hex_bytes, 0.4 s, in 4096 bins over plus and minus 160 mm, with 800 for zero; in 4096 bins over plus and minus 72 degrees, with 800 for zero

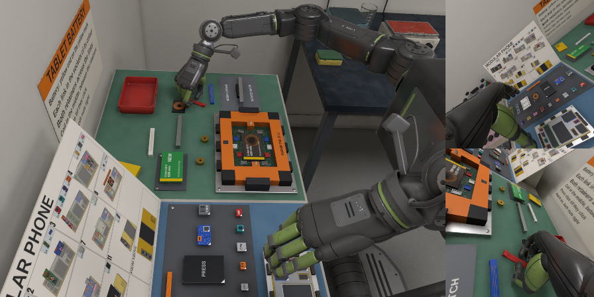R -46 718 874, 0 100 0, -54 0 -84, 4, tips 17 32 107, 19 58 108, 7 43 66, -10 41 59, -21 38 54. L 159 463 246, 0 100 0, 100 0 3, 96, tips 15 12 123, 21 -106 124, 4 -106 125, -13 -107 122, -28 -104 102. Base. Camera 710, 5 73 69, 100 -7 0

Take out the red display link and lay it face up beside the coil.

8067FB759800800800DFD7FE7F37EB7F58348007F37FE85C8037FB8347F4800831800800800800800800000800800800800800800800800800800800800800800800800800800
